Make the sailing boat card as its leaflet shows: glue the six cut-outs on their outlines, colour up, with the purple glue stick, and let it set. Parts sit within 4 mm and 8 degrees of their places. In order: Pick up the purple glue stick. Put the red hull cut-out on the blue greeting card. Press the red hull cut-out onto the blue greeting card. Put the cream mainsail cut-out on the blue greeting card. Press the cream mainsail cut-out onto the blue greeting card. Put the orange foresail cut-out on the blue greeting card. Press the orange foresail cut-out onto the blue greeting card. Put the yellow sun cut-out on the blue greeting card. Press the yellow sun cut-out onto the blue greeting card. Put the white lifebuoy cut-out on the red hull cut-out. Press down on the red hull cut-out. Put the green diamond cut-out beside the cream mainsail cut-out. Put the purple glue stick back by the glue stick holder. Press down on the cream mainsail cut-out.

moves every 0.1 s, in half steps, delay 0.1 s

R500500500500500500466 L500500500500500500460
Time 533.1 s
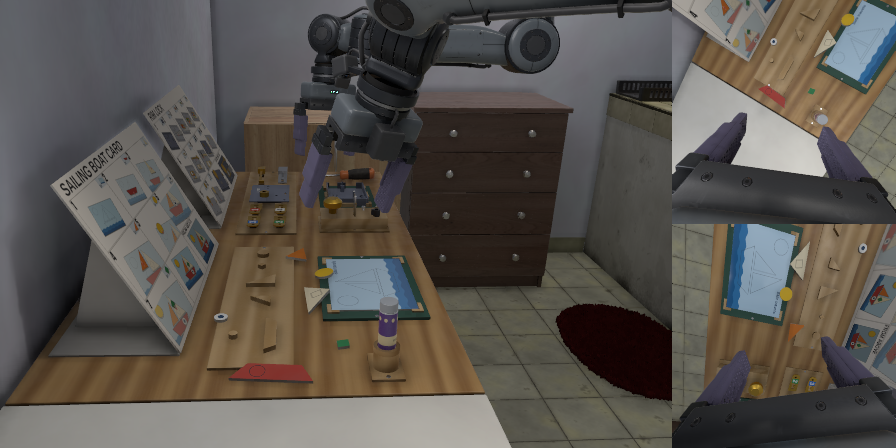C520 R493573538496599486411490455094e583521541 L501562432471594520589519540094e573492364

R502498501504490504500 L508498506503492504460
R503496504509472513500 L519496516507480508460
R504494509514454521500 L536494527512466513500
R504492511521440524500 L548488538518456513463
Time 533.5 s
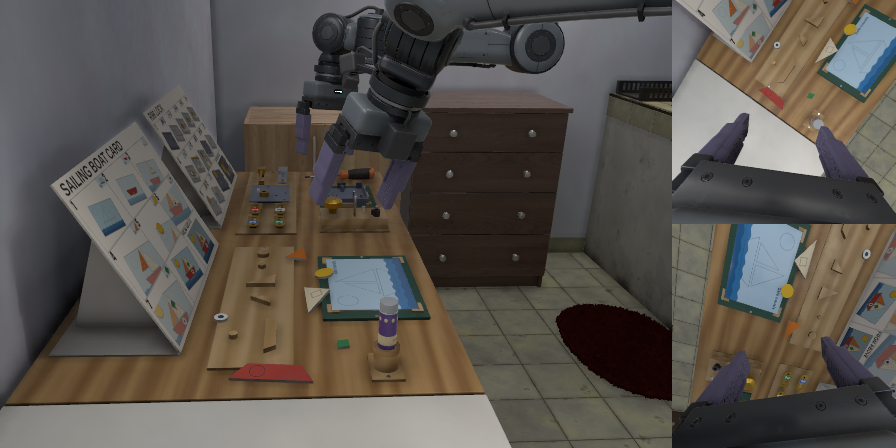C520 R493572539487599493428486432074e588521543 L507561436461590519578521558067e580492362

R505490512530430526500 L560486546523448512500
R505488512534426526500 L564486550526444506500e582508505
R505486512538422523500 L564486547526448502500e577514516
R505486512539422520500 L554488540523456498500e559514516
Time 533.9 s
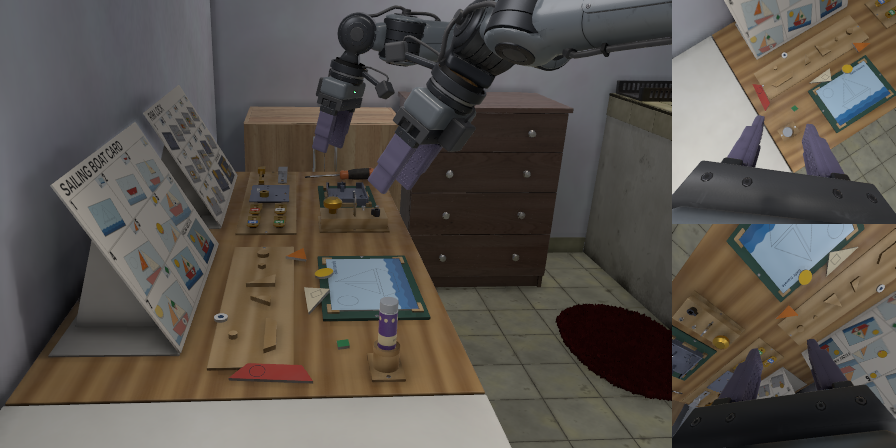C520 R495569542469595507480501402060e597519562 L521558446452586518549509587052e598494363

R506486510541424516500 L541492529518466496500e538510514
R505484507543424512500 L526494520513478497500e523508512
R506484510546424507500 L514496512507488499500
R508486511547424504500 L505500503503494499500
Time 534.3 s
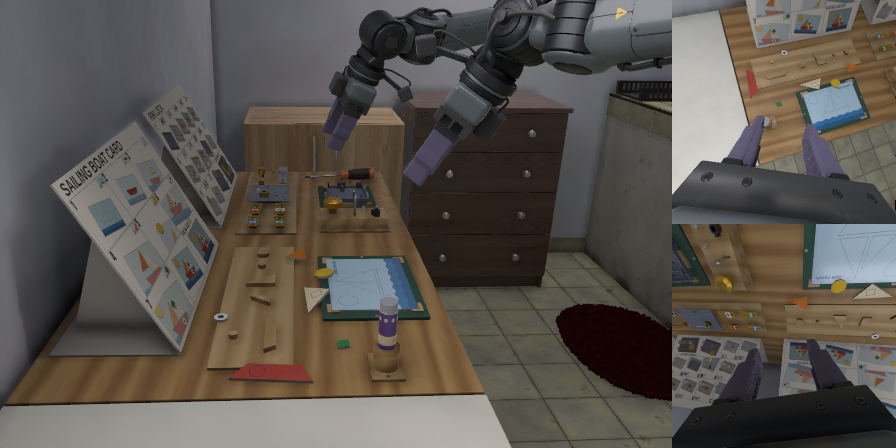C520 R496567543456589516529530409060e586508595 L527557450451585518536501593052e604496366

R506486510547424499500
R507486508549424495500
R511486505547426495500
R511488510547426492500
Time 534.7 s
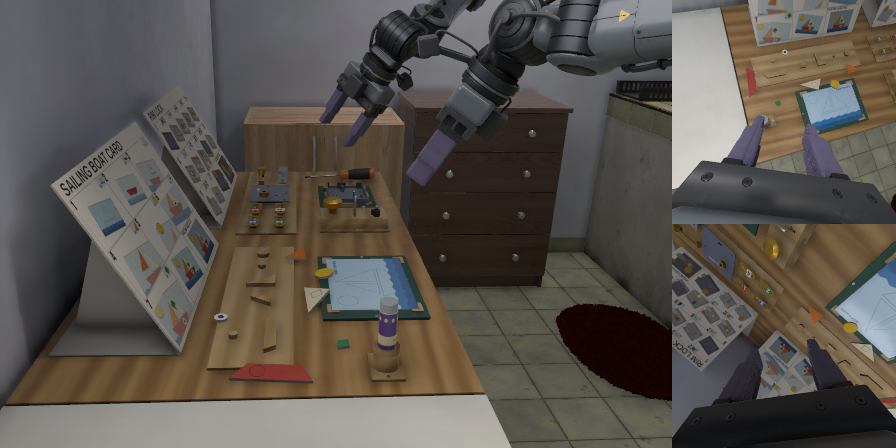C520 R498563546447582520574557464060e564490612 L527557450451585518535500594052e604496366

R512488508548424488500
R515488505548424488500
R513488506547426487500
R514490507545426487500
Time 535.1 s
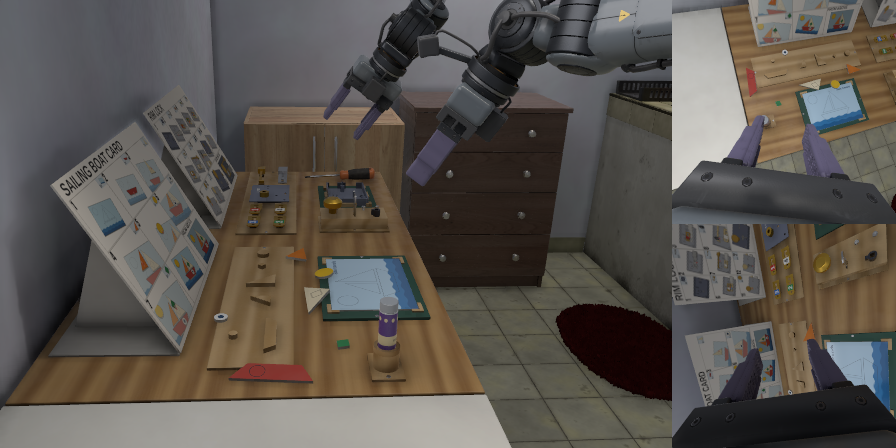C520 R500560547444581518582552524060e552477616 L527557450451585518535500594052e604496366

R518490504543424486500 L500500500
R513488504542422487500
R513490504542422487500
R513488504539422488500
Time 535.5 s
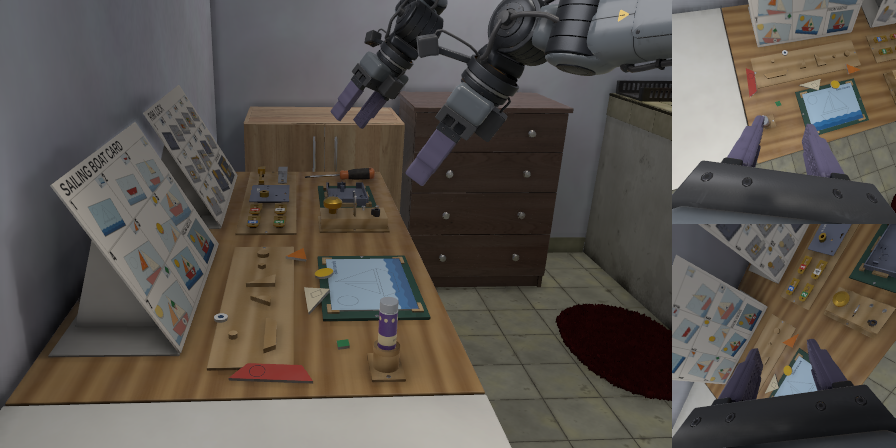C520 R504558548443581511554527580060e546466619 L527557450451585518535500594052e604496366

R515490505535426488500
R513492504529436492500
R508494502522452496500
R504496500514466498500
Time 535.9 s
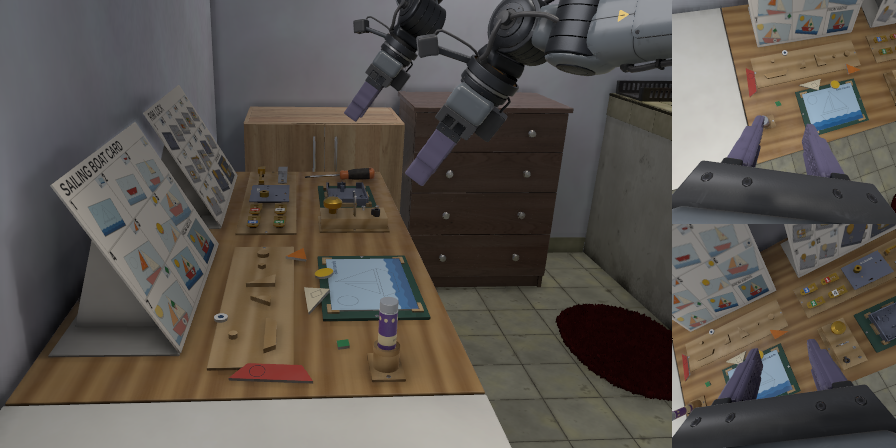C520 R506556549445584503510504599060e547459622 L527557450451585518535500594052e604496366

R502496501507480499500
R502498501503492499500
hold
hold
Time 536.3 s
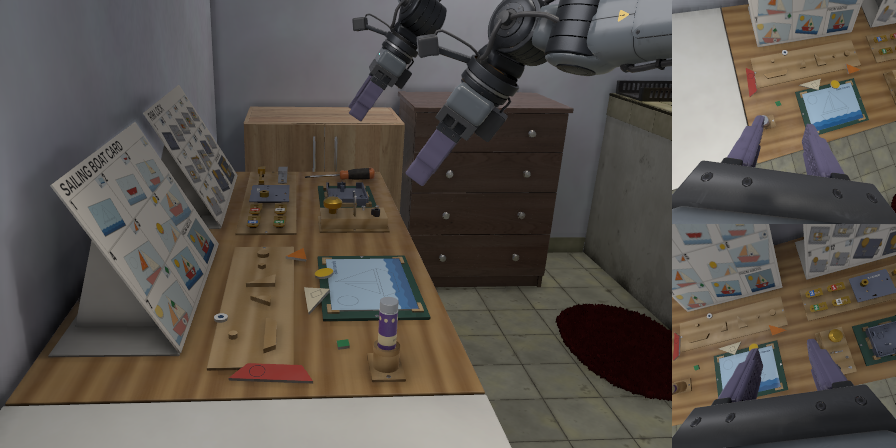C520 R507555549446584500501500600060e547457622 L527557450451585518535500594052e604496366

hold
B502505500
B507517500
B512531500
B516541500
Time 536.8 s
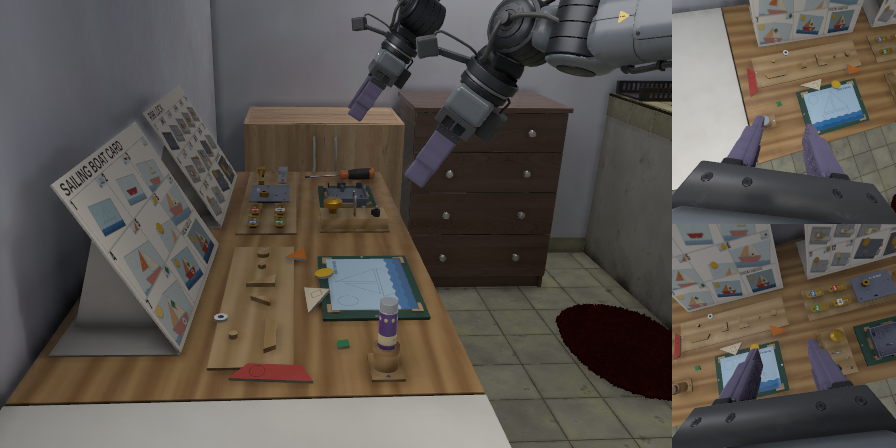C520 R505555545446584500501500600060e545457615 L525557446451585518535500594052e601496359

B517544500
R500500500 B516539500
B511528500
B505512500
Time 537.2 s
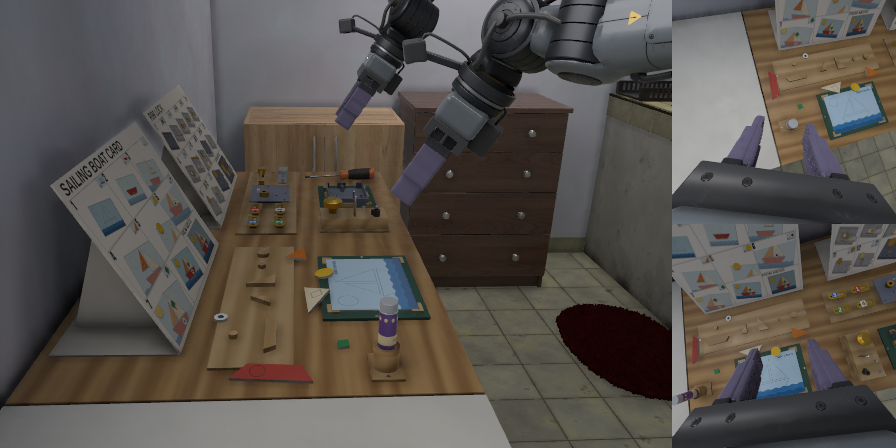C520 R499555525445584500501500600060e540457598 L519556426451585518535500594052e596496341

hold
hold
hold
hold
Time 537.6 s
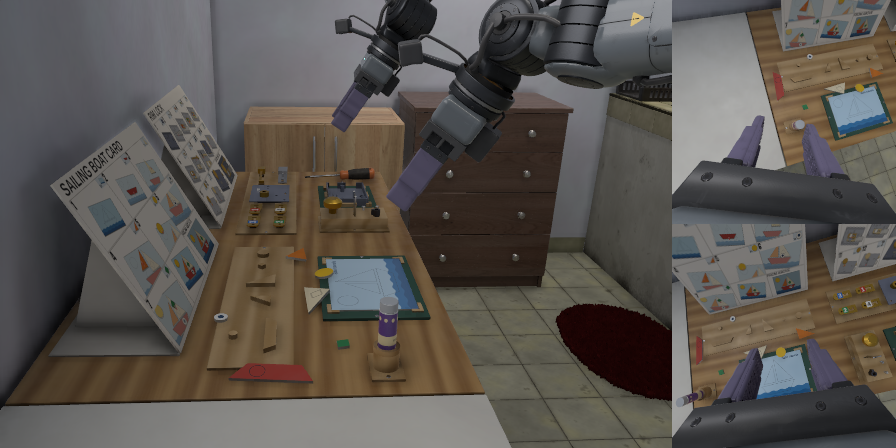C520 R499555525446584500501500600060e540457598 L519557425451585518535500594052e596496341

hold
hold
R500506500e500506500 L500506500e500506500
R500520500e500520500 L500520500e500520500
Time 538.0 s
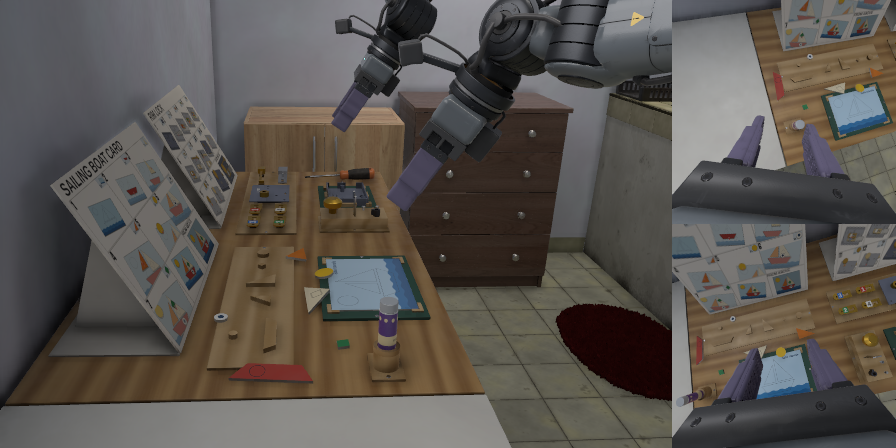C520 R499557524446584500501500600060e540458598 L519558425451585518535500594052e596497341

R500534500e500534500 L500532500e500534500
R500544500e500542500 L500542500e500542500
R500552500e497548496 L500552500e499544502
R502550501e497546496 L500552500e499542502
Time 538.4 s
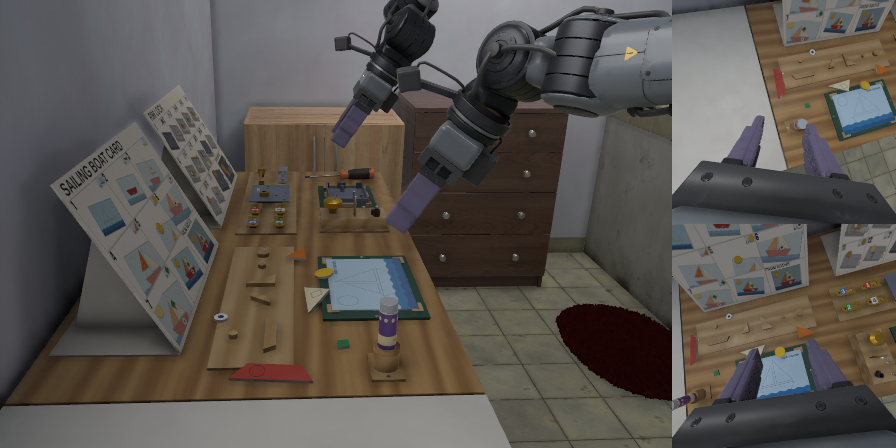C520 R499566524446584500501500600060e539467597 L519567425451585518535500594052e596505341

R500542500e498542499 L500544500e500540500
R500538500e500540500 L500538500e500540500
R500538500e502540501 L500536500e500540500
R502540501e500540500 L500540500e500540500
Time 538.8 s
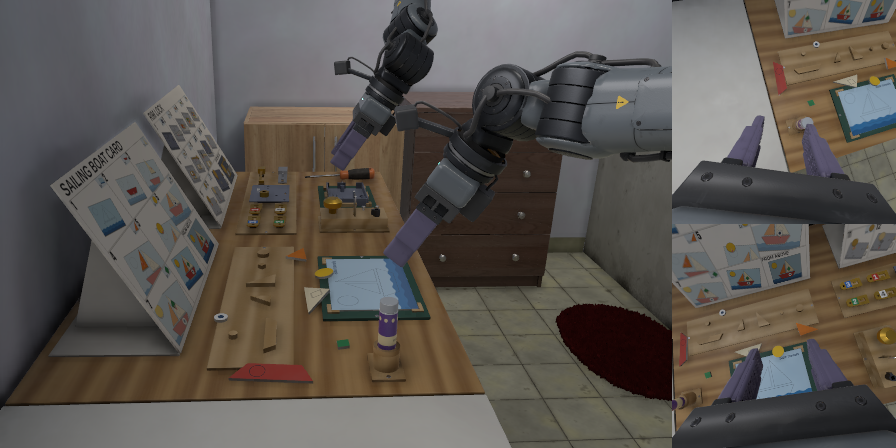C520 R499576524446584500501500600060e539476597 L519577425451585518535500594052e596514341

R500540500e500540500 L500540500e500540500
R500540500e500540500 L500540500e500540500
R500538500e500540500 L500538500e500540500
R500534500e502538501 L502534501e501540498
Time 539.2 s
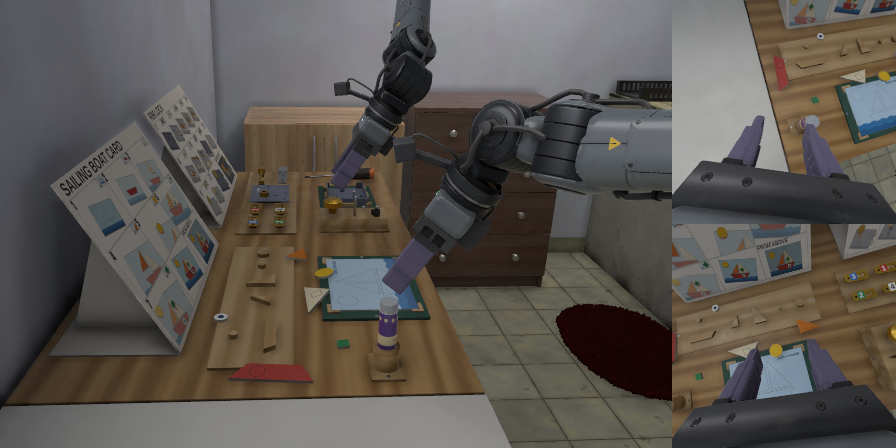C520 R499584524446584500501500600060e539485597 L519585425451585518535500594052e596523341

R500522500e504530504 L500522500e501534498
R500510500e503514504
L500502500
hold
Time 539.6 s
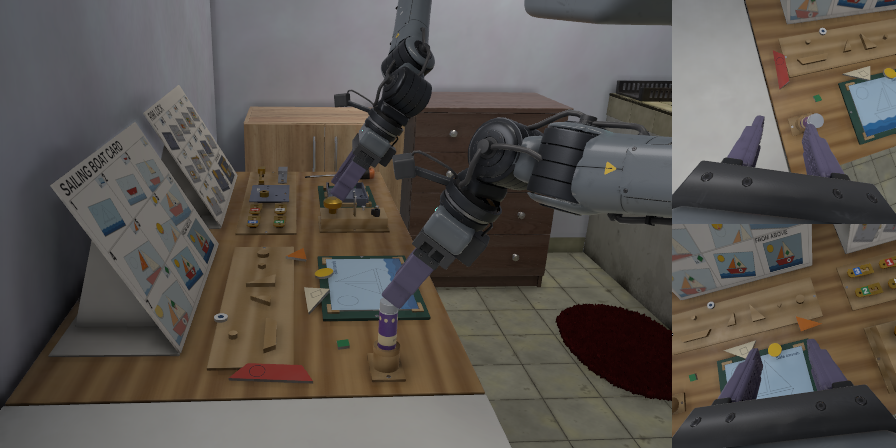C520 R499587524445584500501500600060e540489598 L519588425451585518535500594052e596528341

hold
hold
L500510522500504500500
L500520545500510500500
L499532560502520501500
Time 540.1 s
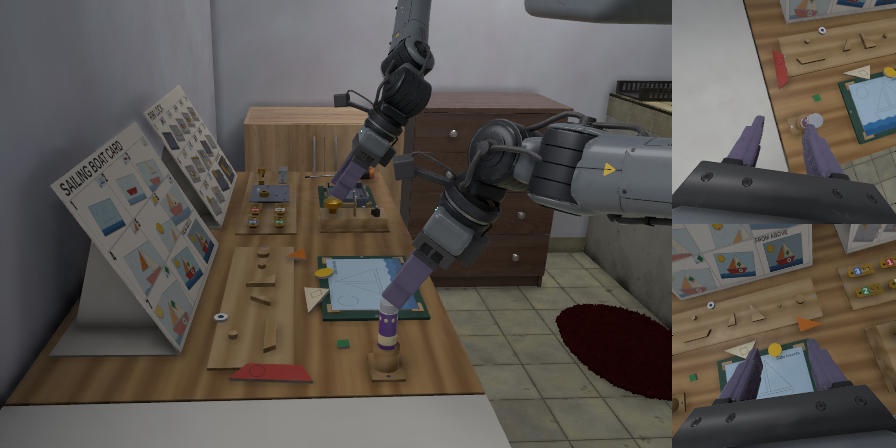C520 R499587524446584500501500600060e539489598 L519590430452585520538500592052e594531344

L501540561502526501500
L502538546502520501500
L501530530502512501500
L501516512500506500500
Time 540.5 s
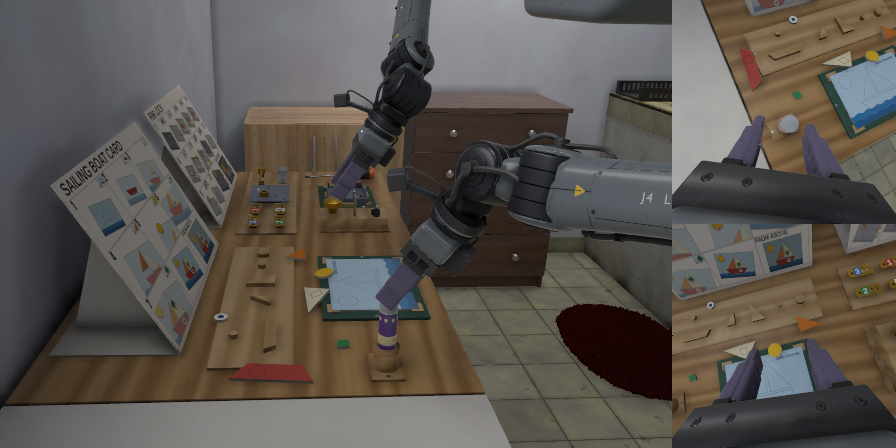C520 R499587524446584500501500600060e539489598 L519598440454585528551500586052e592536350

L501504503
hold
hold
L500514500
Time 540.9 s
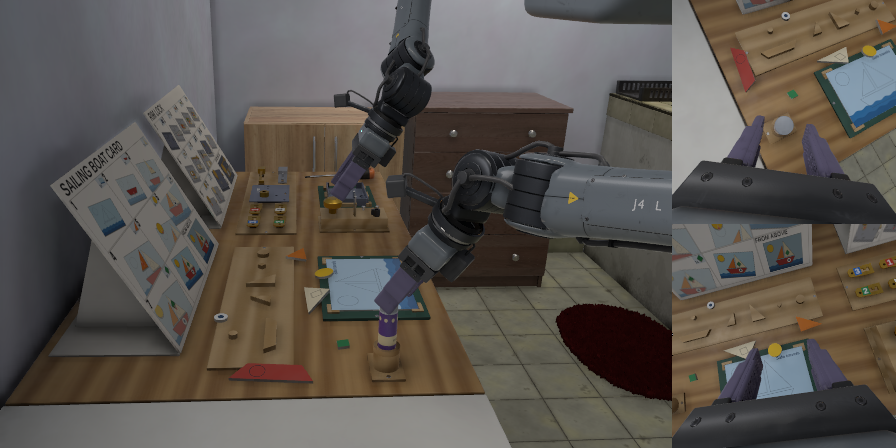C520 R499587524446584500501500600060e539489598 L519599441455585528552500585052e591536350

L497528501
L491540504
L485550508e496516525
L484550510
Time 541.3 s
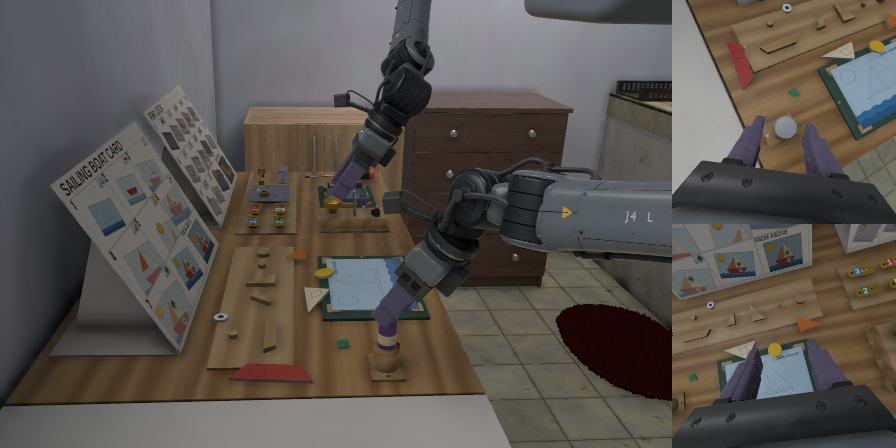C520 R499587524446584500501500600060e539489598 L517607442455585528552500585052e591538353

L486544511
L487530507
L494518504
L497508501
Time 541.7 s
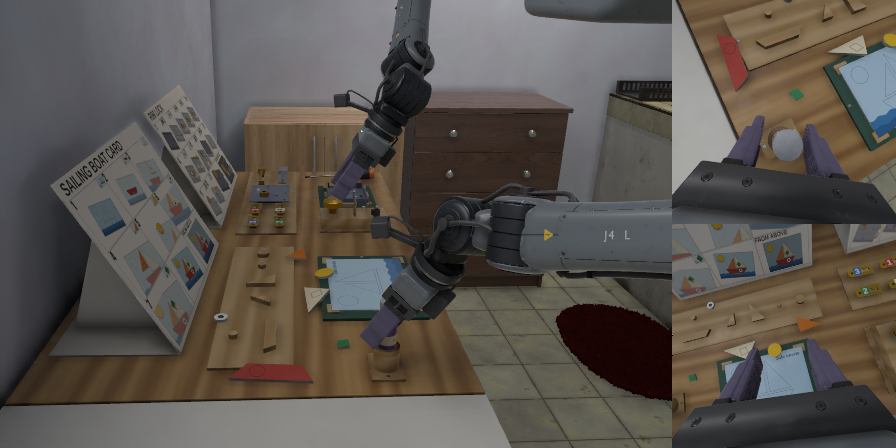C520 R499587524446584500501500600060e539489598 L515614443455585528552500585052e589541357

hold
hold
L500500500499500502464
hold
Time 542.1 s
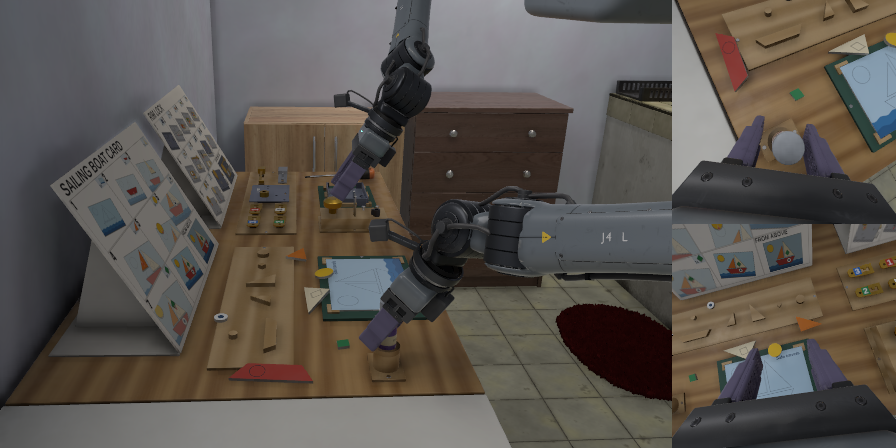C520 R499587524446584500501500600060e539489598 L515615443454585528552500585052e589541357

hold
hold
hold
hold
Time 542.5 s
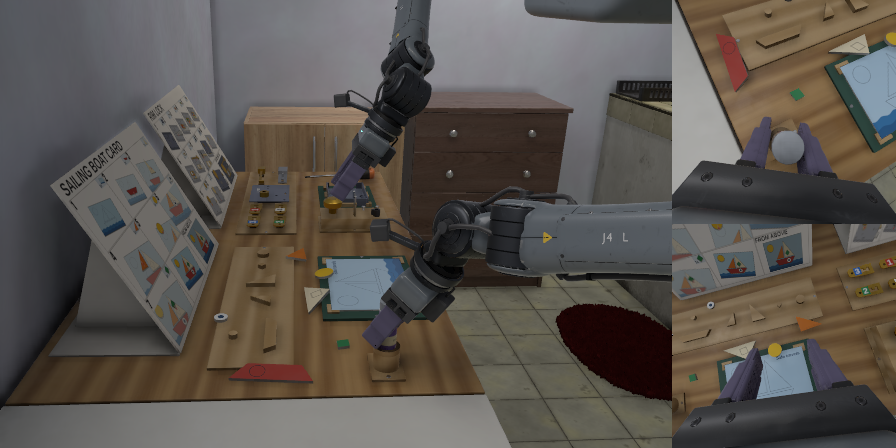C520 R499587524446584500501500600060e539489598 L515615443454585527552500585029e589541357

hold
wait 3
R487502512500500500479 L500480500
R472506524 L500462500
R457510537 L500456500
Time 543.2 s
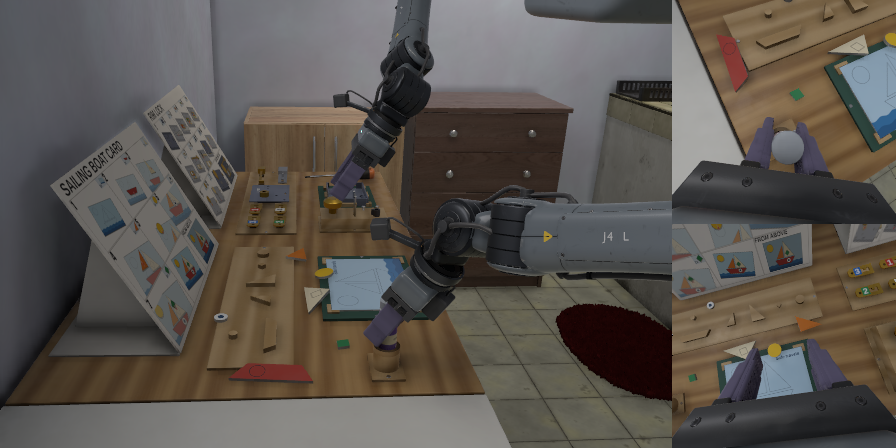C520 R496588527446584500501500600060e540488598 L515610443454584527552501585029e589540356

R445514547 L500458504
R439518555 L503468530500504500500
R437522556 L504478564502508501500
R445524551 L507486597502514501500e448524541
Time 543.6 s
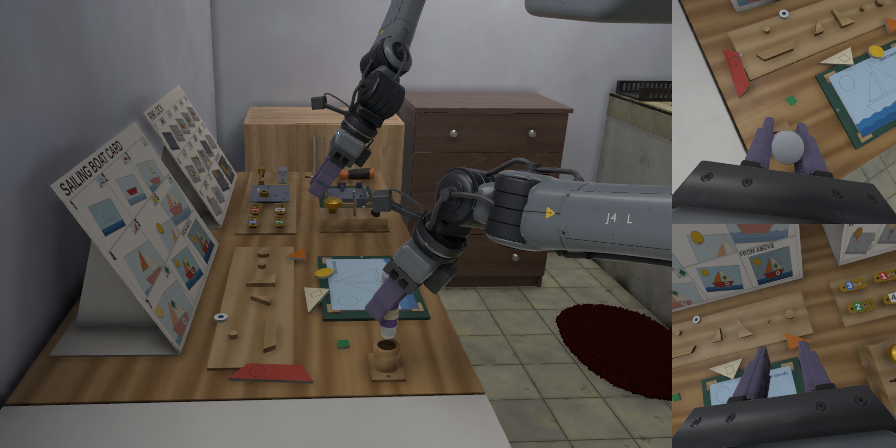C520 R485591537446584500501500600039e541485599 L515604448455584528554500584029e587542358

R456524538 L509492616502520501500e417522546
R467520526 L509496621503522504500e412518555
R480516517 L513500623503524504500e430520568
R493510510 L515506626504524502500e437516578
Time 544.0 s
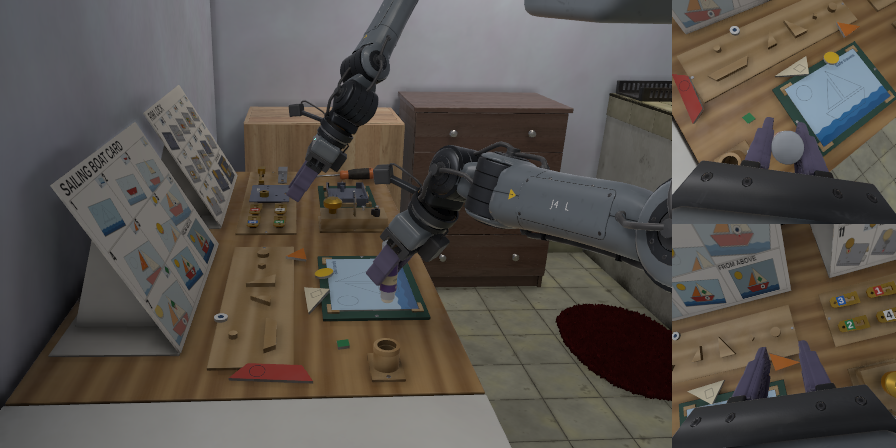C520 R475596545446584500501500600039e540486599 L518602477458583537568501574029e569546371

L514510625504524502500
L511514622504524502500
L514522619504522502500
L514528607502518501500
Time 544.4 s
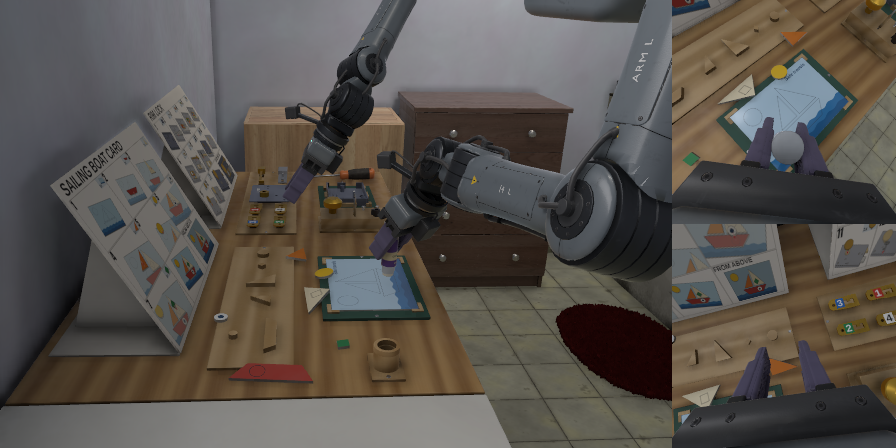C520 R475597545446584500501500600039e540486598 L520605501464581545578500562029e560549391

L509532589502514501500e472496578
L506534563502508501500e478494558
L502532537
L503520517
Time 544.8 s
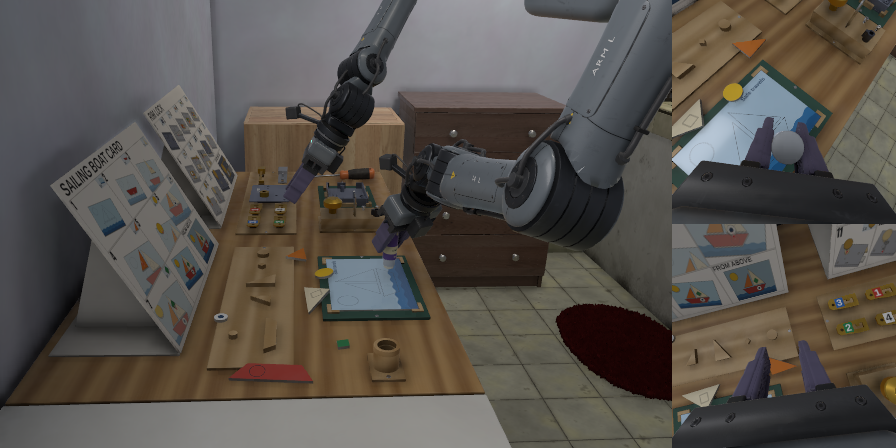C520 R475597545446584500501500600039e540486598 L522612519467581549583501555029e556548406

hold
L500500500500502500500
hold
hold
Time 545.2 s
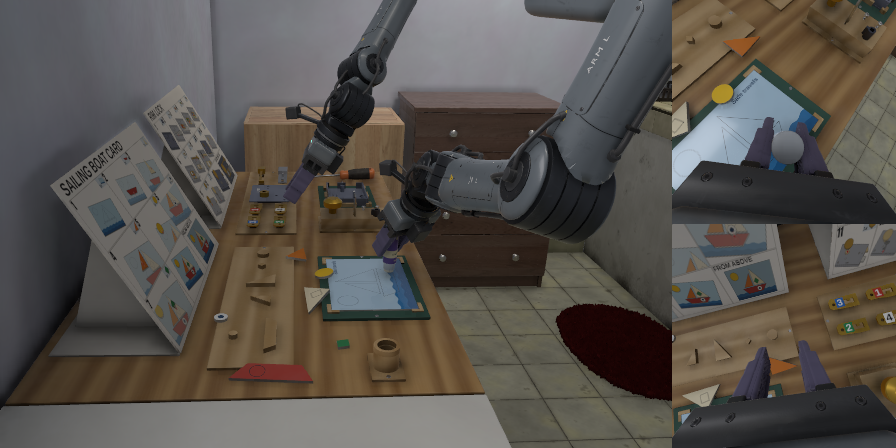C520 R475597545446584500501500600039e540486598 L523614520467581549584500555029e556548406

L501506498
L501510498
L500508500
hold
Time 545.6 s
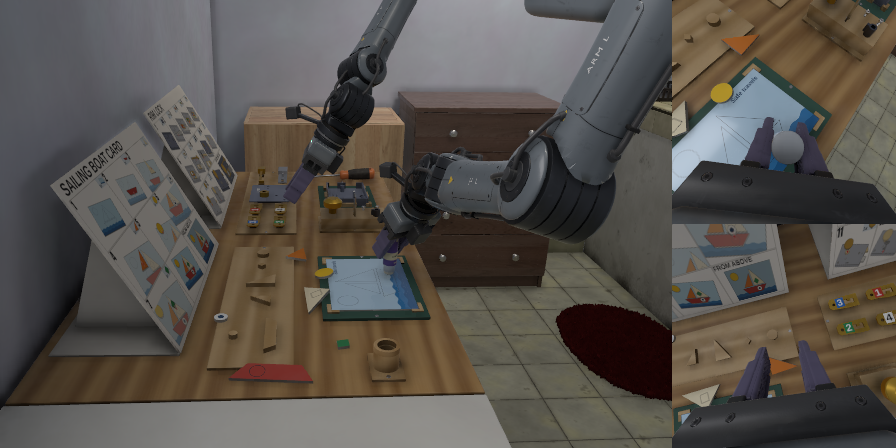C520 R475597545446584500501500600039e540486598 L523615520467581549584500555029e556548406

L500504500501498498500
hold
L500504500500500500500
hold
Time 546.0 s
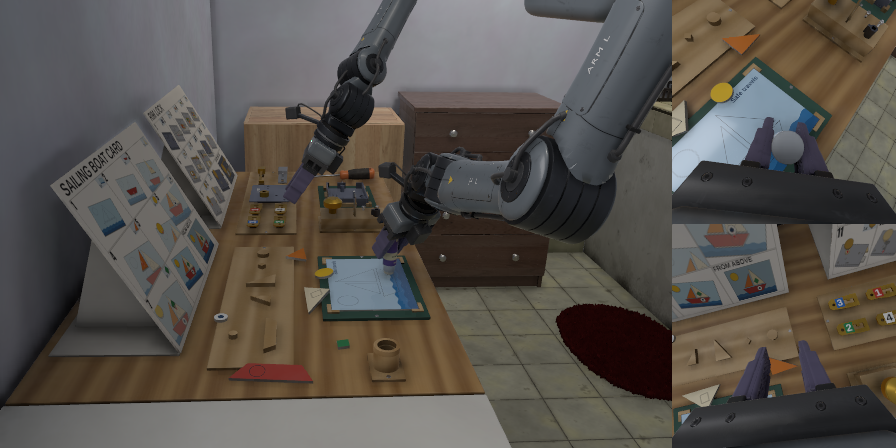C520 R475597545446584500501500600039e540486598 L522615520468581549584500555029e556548407

hold
L500502496
L502502474
L504502451
L504502442
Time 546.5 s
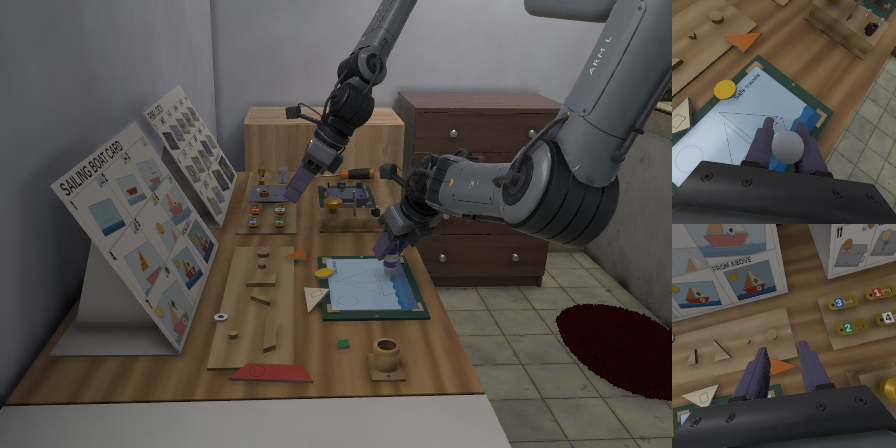C520 R475597545446584500501500600039e540486599 L523615515468580550584500555029e556548401

L504502442e510500445
L504502444e512500445
L503500454
L494496508
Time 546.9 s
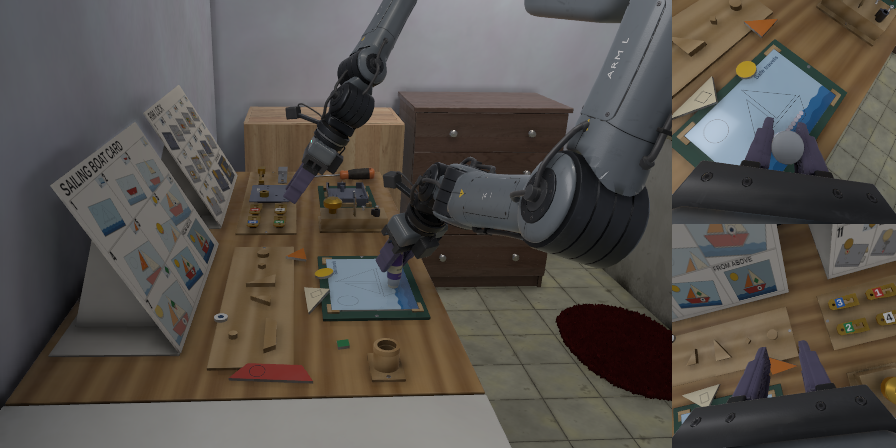C520 R475597545446584500501500600039e540486599 L524615503468581550584500555029e558548390

L484492568
L480494599
L479500590e492494592
L488504552
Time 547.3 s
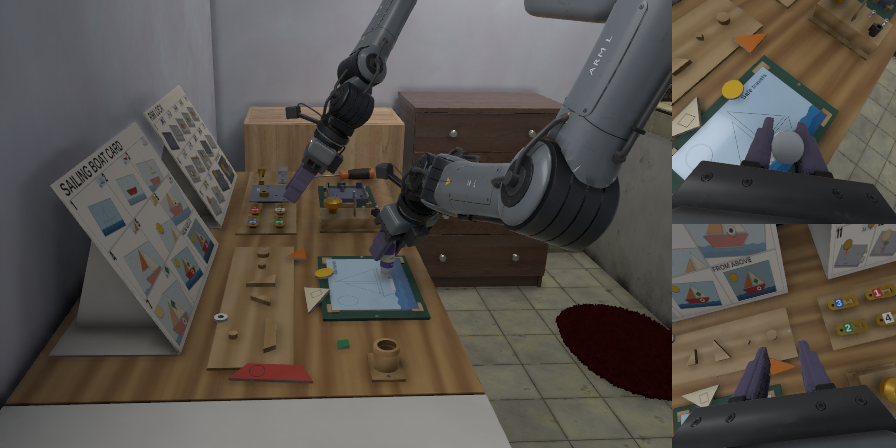C520 R475597546446584500501500600039e540486599 L519614522468581549584500555029e555548407

L496506512
L502504474
L504500453
L504502446
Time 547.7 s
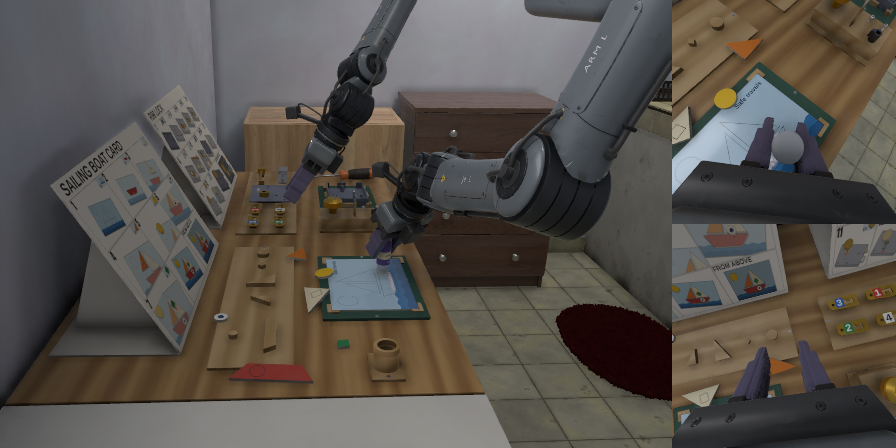C520 R475597545446584500501500600039e540486598 L520615516468581549584500555029e556548404

L504502448
L504502448
L504502446e512500450
L504502446e513500451
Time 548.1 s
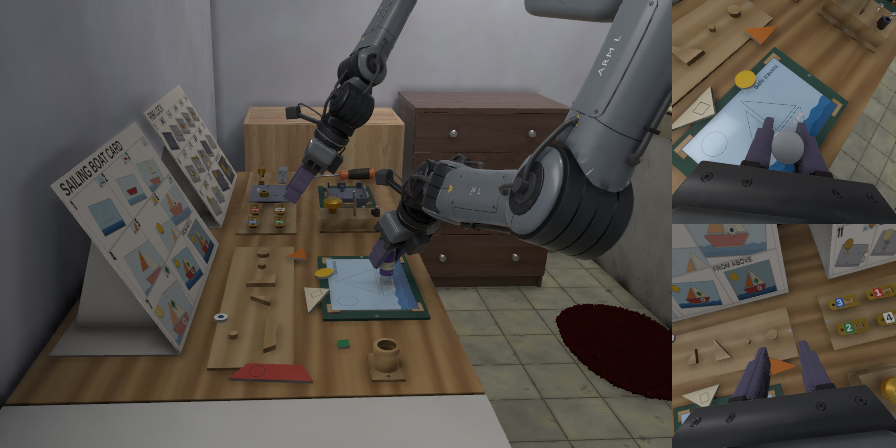C520 R475597545446584500501500600039e540486598 L520615506468581550584500555029e557548393

L506500452
L504490470
L501480494
L493484519
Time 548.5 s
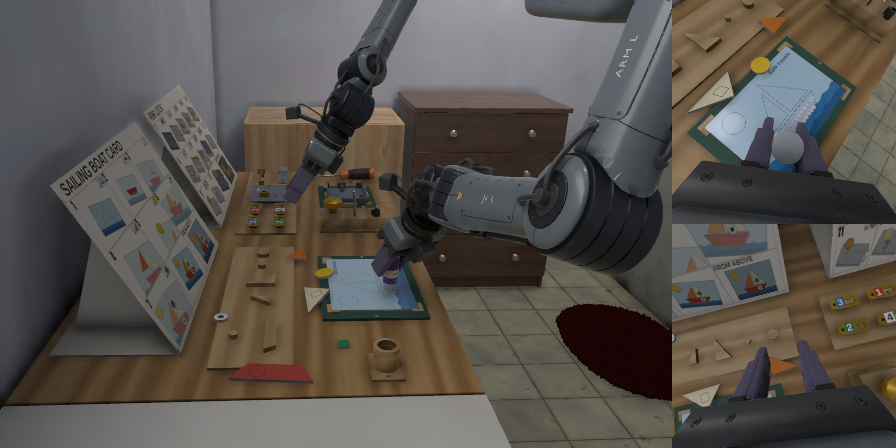C520 R475597545446584500501500600039e540486598 L521613499468581549584500555029e558547386

L487494536
L482498549
L479500559
L480502562
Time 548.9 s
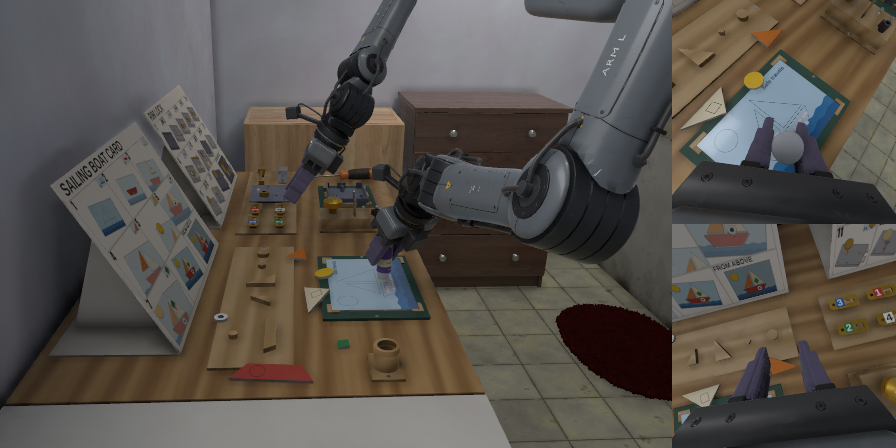C520 R475597545446584500501500600039e540486598 L517612511468581549584500555029e555548396

L482504558e494498562
L486506547e497498550
L490510533e497496537
L495510515
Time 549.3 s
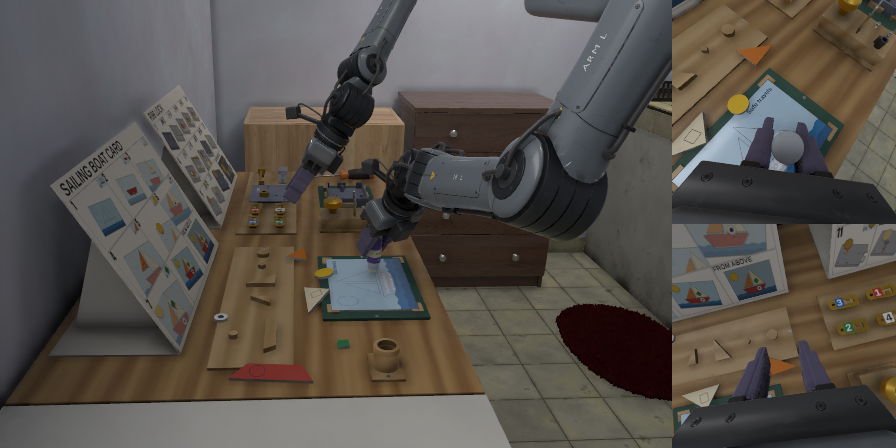C520 R475597545446584500501500600039e540486598 L514614521468581549584500555029e554547408

L495510502
L479506483
L461502467
L450502457
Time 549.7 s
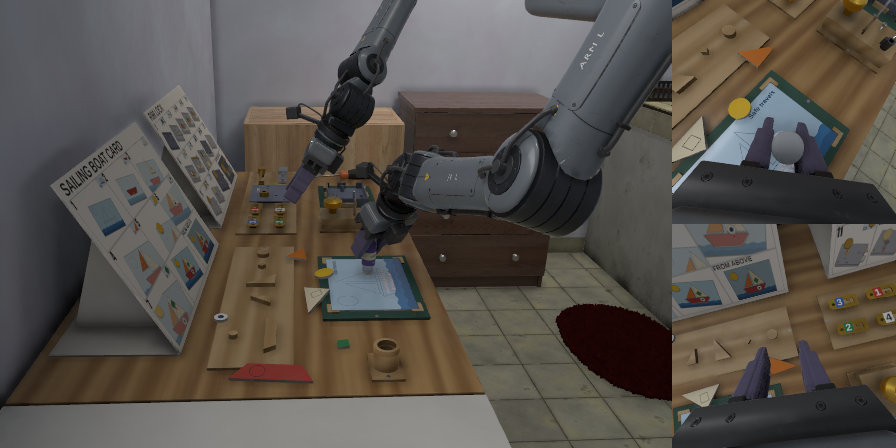C520 R475597545446584500501500600039e540486598 L510615517468581550583500555029e552547406

L458502459
L494502477
L531500496
L554500504e522510491
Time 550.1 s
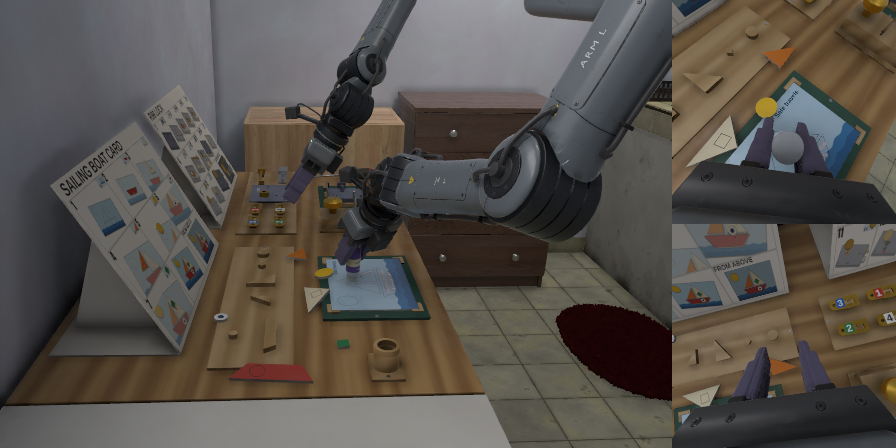C520 R475597545446584500501500600039e540486598 L508615512468581549584500555029e552546402

L552500508e522510496
L529500519
L506498532
L496488525
